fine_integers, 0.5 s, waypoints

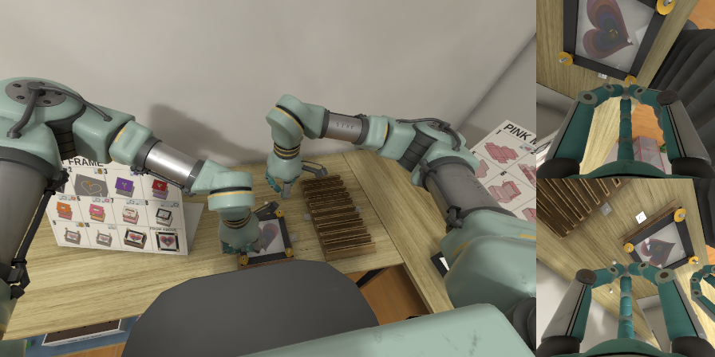R 459 -120 178, 0 0 -100, -44 90 0, 8, tips 0 -10 146, 11 6 146, -11 7 146. L 338 10 126, 0 0 -100, -64 -77 0, 10, tips 0 13 146, 11 -6 147, -13 -7 146. Base. Camera 102 -14 668, 63 -11 -76, -17 -98 0
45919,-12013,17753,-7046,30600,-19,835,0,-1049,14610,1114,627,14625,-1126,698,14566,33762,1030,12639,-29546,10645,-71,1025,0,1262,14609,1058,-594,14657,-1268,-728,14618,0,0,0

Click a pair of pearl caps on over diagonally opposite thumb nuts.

45415,-11657,13069,-7706,30480,16,0,0,-620,14401,299,269,14227,-390,329,14163,32681,1189,12930,-29540,10637,30,0,0,702,14410,281,-115,14254,-485,-313,14210,-5,8,-2
